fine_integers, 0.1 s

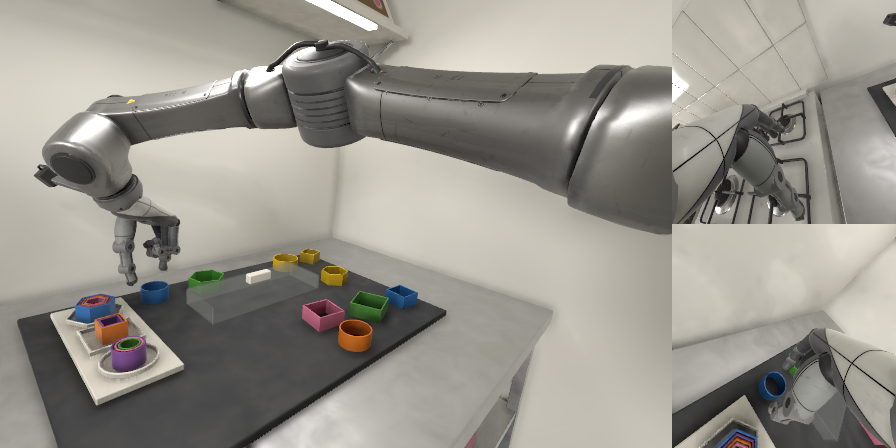R 762 -452 73, 0 0 -100, 1 -100 0, 36, tips 13 15 134, 16 87 135, 7 47 80, -11 44 71. L 674 -1 254, 0 0 -100, -100 0 0, 104, tips 9 10 133, 25 -112 135, 7 -113 135, -11 -113 131. Base. Camera 291 8 320, 27 -93 -23, -95 -30 9
76211,-45157,7330,-31370,-190,-55,3571,1272,1481,13395,1637,8683,13525,696,4660,7999,-1058,4352,7110,67412,-59,25435,-22217,22211,46,10370,877,991,13309,2491,-11247,13484,652,-11254,13532,-1135,-11324,13129,0,0,0

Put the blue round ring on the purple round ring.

76113,-46309,6573,-31437,-54,-101,3613,1258,1508,13394,1640,8701,13527,697,4664,8022,-1059,4336,7045,67396,-9,25445,-22212,22204,38,10370,877,990,13309,2491,-11247,13484,652,-11254,13532,-1135,-11324,13129,-13,1,2
